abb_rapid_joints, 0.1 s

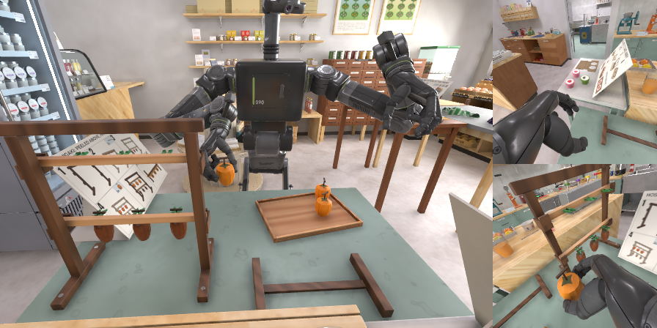R joints 50 38 -53 126 15 -93 130, 513 -126 203, 52 52 -68, 62 -78 -12, 43, tips 15 17 125, 23 76 126, 7 75 126, -10 43 56, -22 42 51. L joints 60 51 -24 117 44 -103 86, 521 304 341, 36 -35 -86, -71 -71 0, 51, tips 15 -14 125, 24 -80 125, 6 -80 126, -10 -40 66, -21 -39 59. Torso joints 265. Base. Camera 1063 -20 491, -90 -7 -43, -8 100 -1
T_ROB_R: MoveAbsJ [50.1,38.2,-53.3,125.9,15.3,-93.4,129.9], vmax, fine, tool0;
T_ROB_R: g_MoveTo 43.4;
T_ROB_R: Set_thumb [14.8,17.3,124.5];
T_ROB_R: Set_index [23.5,76.1,125.6];
T_ROB_R: Set_middle [6.6,75.3,125.5];
T_ROB_R: Set_ring [-9.8,43.2,55.6];
T_ROB_R: Set_little [-22.0,41.7,51.0];
T_ROB_L: MoveAbsJ [59.6,50.8,-23.9,117.2,44.1,-103.3,86.5], vmax, fine, tool0;
T_ROB_L: g_MoveTo 51.1;
T_ROB_L: Set_thumb [15.2,-13.7,124.5];
T_ROB_L: Set_index [23.8,-79.6,125.3];
T_ROB_L: Set_middle [5.8,-79.9,125.5];
T_ROB_L: Set_ring [-10.1,-40.4,65.7];
T_ROB_L: Set_little [-21.2,-39.2,59.4];
Set_torso [265.0];
Set_base [0.0,0.0,0.0];

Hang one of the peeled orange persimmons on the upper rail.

T_ROB_R: MoveAbsJ [50.7,43.3,-49.6,125.0,14.7,-89.8,129.8], vmax, fine, tool0;
T_ROB_R: g_MoveTo 28.8;
T_ROB_R: Set_thumb [16.1,31.8,122.4];
T_ROB_R: Set_index [22.8,68.5,124.5];
T_ROB_R: Set_middle [6.5,68.6,124.1];
T_ROB_R: Set_ring [-9.9,43.5,55.5];
T_ROB_R: Set_little [-21.7,41.7,50.9];
T_ROB_L: MoveAbsJ [59.5,50.8,-23.9,117.2,44.1,-103.3,86.5], vmax, fine, tool0;
T_ROB_L: g_MoveTo 51.5;
T_ROB_L: Set_thumb [15.2,-13.8,124.5];
T_ROB_L: Set_index [23.8,-79.8,125.3];
T_ROB_L: Set_ring [-10.2,-40.3,65.7];
T_ROB_L: Set_little [-20.9,-39.3,59.4];
Set_base [0.1,-0.1,0.0];
